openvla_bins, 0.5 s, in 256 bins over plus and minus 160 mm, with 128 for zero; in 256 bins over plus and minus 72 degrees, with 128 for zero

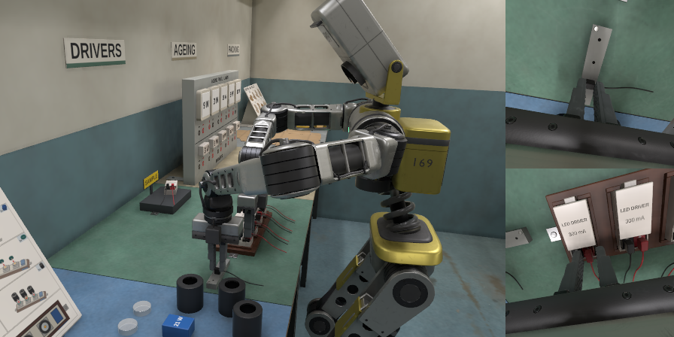R -11 172 1117, -4 96 29, 21 -28 94, 20. L -84 231 968, -3 96 29, 98 9 -19, 13. Base. Camera 545, 4 -96 -29

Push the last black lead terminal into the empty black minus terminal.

134 90 133 129 128 128 134 130 113 127 128 128 128 0 128 128 128
